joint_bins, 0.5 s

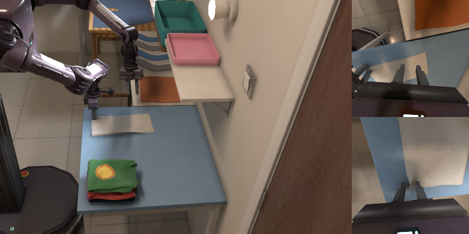R joints 55 -7 -102 62 -69 -28 -21, 350 92 13, 0 -4 -100, -1 -100 4, 26. L joints 75 36 -99 79 -56 -2 26, 543 139 122, 9 -25 -97, 96 -24 15, 30. Torso joints 829. Base. Camera 440 -1365 1203, 17 76 -63, 99 -14 9

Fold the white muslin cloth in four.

129 133 128 135 128 126 130 33 128 128 128 128 128 128 128 69 128 128 128 128
